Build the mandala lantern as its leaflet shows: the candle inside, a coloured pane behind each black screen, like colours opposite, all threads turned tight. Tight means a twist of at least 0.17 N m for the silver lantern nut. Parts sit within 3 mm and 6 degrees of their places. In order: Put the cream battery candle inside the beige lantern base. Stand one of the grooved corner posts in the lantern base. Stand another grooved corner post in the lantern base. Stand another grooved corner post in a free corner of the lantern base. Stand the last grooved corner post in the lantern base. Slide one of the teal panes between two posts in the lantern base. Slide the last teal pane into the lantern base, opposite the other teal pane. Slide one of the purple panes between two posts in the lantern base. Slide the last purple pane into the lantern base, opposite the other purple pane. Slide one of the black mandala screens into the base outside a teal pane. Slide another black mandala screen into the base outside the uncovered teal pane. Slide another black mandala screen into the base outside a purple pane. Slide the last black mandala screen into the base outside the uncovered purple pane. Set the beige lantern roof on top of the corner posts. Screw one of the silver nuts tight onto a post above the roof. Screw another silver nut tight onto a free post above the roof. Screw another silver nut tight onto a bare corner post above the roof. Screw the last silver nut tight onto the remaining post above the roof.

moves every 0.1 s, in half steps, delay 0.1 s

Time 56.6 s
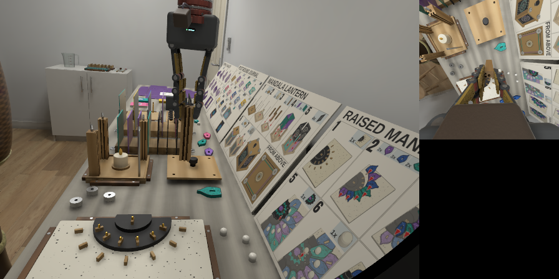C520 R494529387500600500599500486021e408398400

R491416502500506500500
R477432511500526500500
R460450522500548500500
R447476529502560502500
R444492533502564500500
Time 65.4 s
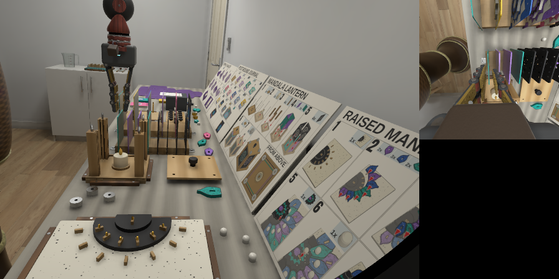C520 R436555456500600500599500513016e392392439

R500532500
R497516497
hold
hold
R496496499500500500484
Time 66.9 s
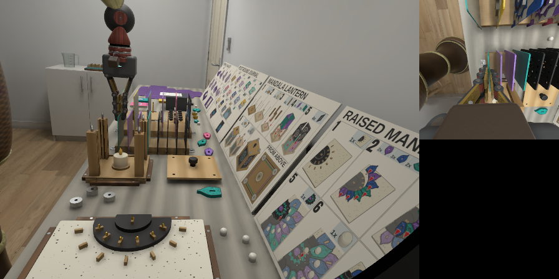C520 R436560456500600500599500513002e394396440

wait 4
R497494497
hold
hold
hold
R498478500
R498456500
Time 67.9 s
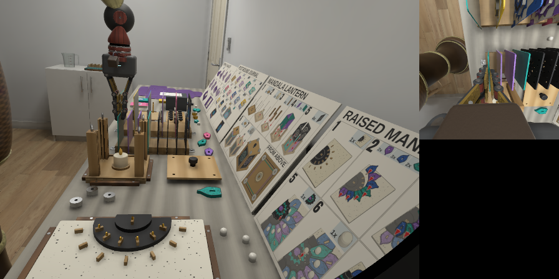C520 R436560456500600500599500513002e394396440

R496432499
R497420497
R497412497
R498412498
R498412500
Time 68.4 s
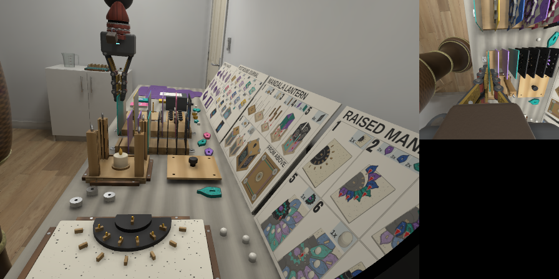C520 R436540456500600500599500513002e381381435

R498412500
R499412496500500500500
R497416485
R495434456
R496456425
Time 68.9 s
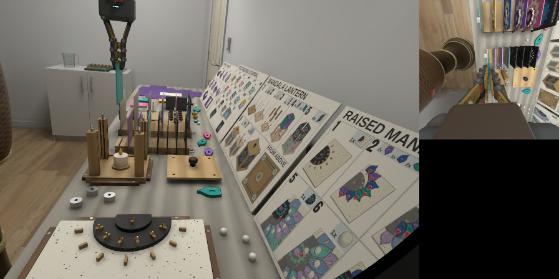C520 R436517454501600500599499513002e367370428

R496478405500498500500
R496490397
R492500394
R493504398
R493524417497502497500
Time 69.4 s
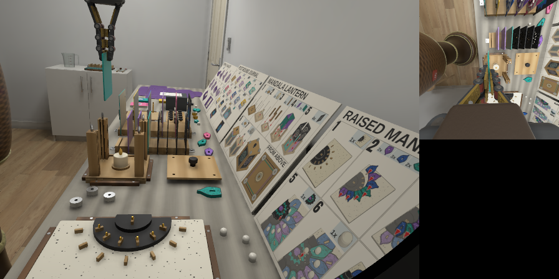C520 R435514427500600501599499514002e364367417

R495544438
R495548464
R499538487498502500500e540518496
R497522497498500500500e529512500
R496510499500496500500e516508499
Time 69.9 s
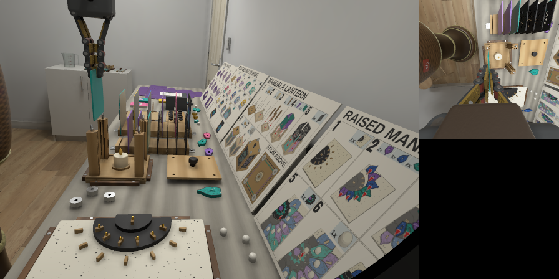C520 R435523416501600500599499512002e370371415

Re508506500
hold
hold
hold
hold
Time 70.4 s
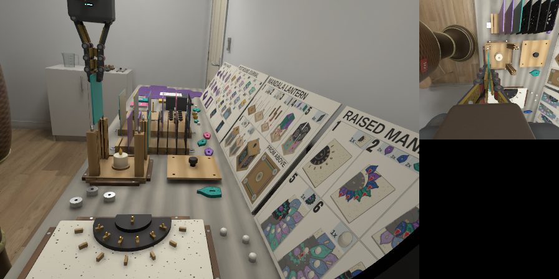C520 R435525416501600500599499514002e371371415

R497504497
R497508497
R497506497
R498504498
R498504500
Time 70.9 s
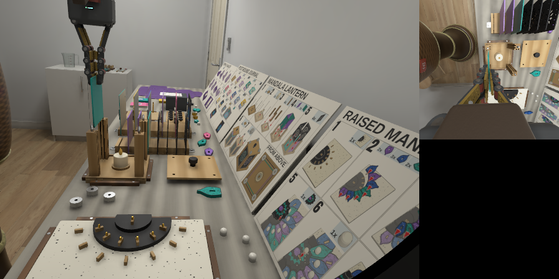C520 R435527416501600500599499514002e372372415

R496504499
R496504499
R497504497
hold
hold
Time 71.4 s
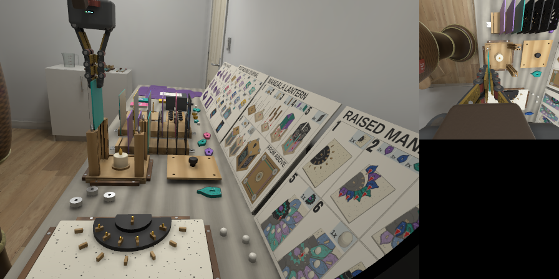C520 R435529416501600500599499514002e374373415

hold
R498514500
R498534500
R498548500
R498550498
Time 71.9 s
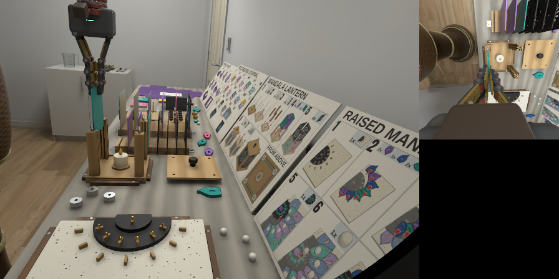C520 R435536416500600500599500514002e379377415

R498552498
R496552499
R496552499
R496550499
R498542498
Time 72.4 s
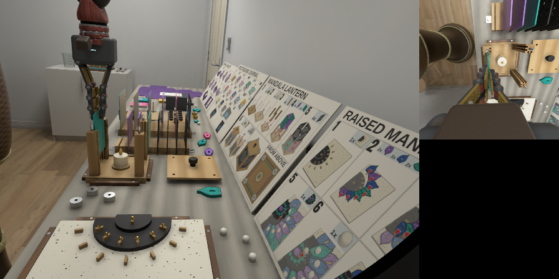C520 R435551416501600500599499514002e389387415

R498532498
R496522499
R496516499
hold
hold
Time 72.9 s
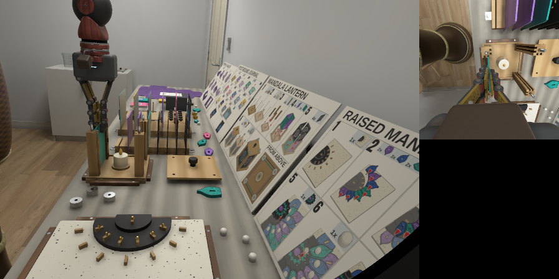C520 R435558416501600500599499514002e394392415

hold
hold
R498498498500500500510
hold
hold
hold
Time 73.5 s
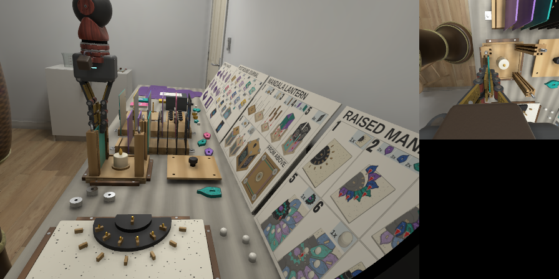C520 R435558416501600500599499514002e394392415

hold
hold
hold
hold
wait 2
R498472500
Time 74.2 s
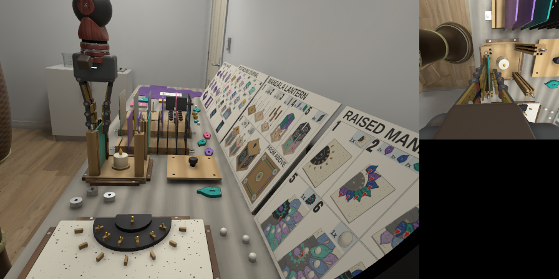C520 R435558416501600500599499514016e394392415

R498444500
R498422502
R498418508
R518430532
R534452561
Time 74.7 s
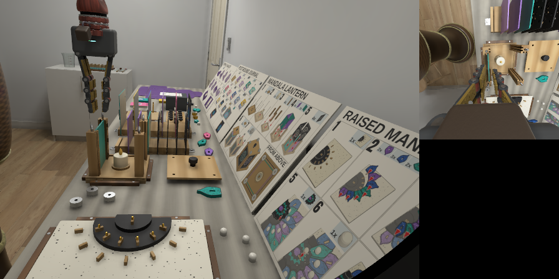C520 R436540419502600500599498514016e383380417

R548476582
R550492591
R550496592
R548498592502502500500
R546500590
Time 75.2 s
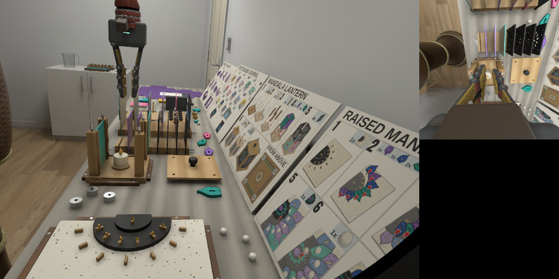C520 R451537444500600499599500513016e388384430

R545508585
R534534562
R521558537
R507558514
R500542502
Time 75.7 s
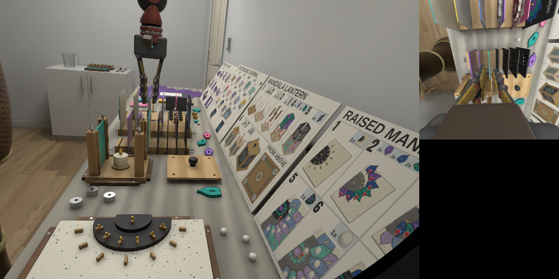C520 R459547459500600499599501513016e396393438

R495518497
R495504497
hold
hold
hold
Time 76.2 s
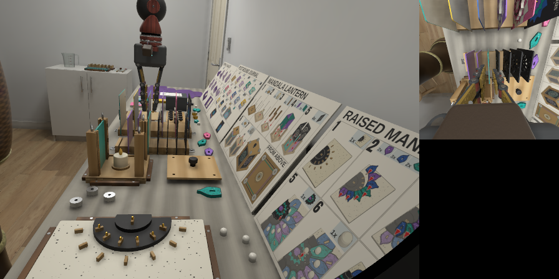C520 R459551459500600500599500513016e399397439

hold
R497514497
R496534499
R496540499
R500530500
